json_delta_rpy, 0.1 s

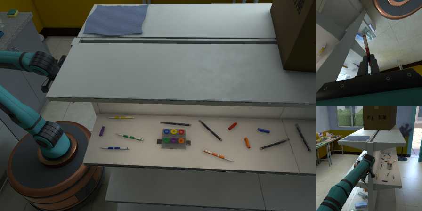R 348 -51 101, 32 21 -92, -78 61 -13, 8. Base. Camera 675 -965 923, 6 67 -74, 99 -13 -4

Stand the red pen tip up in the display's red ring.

{"arm": {"position": {"x": -0.8, "y": -13.2, "z": 8.2}, "rotation": {"roll": 1.6, "pitch": -2.0, "yaw": -2.7}, "grip": 0.05}}
